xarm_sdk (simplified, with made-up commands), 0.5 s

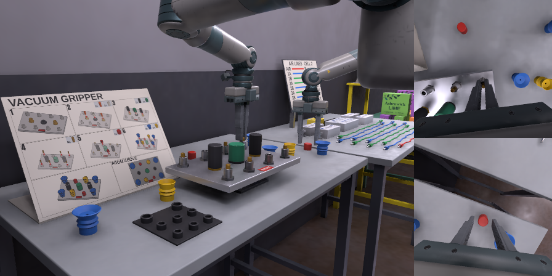R 494 -478 35, -1 0 -100, -98 -21 0, 52. L 555 -107 104, 0 0 -100, 0 -100 0, 10. Base. Camera -118 797 340, 66 -72 -21, -74 -68 0
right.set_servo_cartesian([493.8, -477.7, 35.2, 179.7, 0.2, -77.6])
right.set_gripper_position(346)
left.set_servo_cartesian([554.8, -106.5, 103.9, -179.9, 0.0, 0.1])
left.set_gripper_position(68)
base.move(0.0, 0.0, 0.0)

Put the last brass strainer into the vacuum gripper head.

right.set_servo_cartesian([493.7, -478.5, 21.3, 179.8, 0.1, -77.6])
left.set_servo_cartesian([554.6, -106.2, 103.3, -179.7, 0.1, 0.1])
left.set_gripper_position(1)
base.move(0.0, 0.1, 0.0)
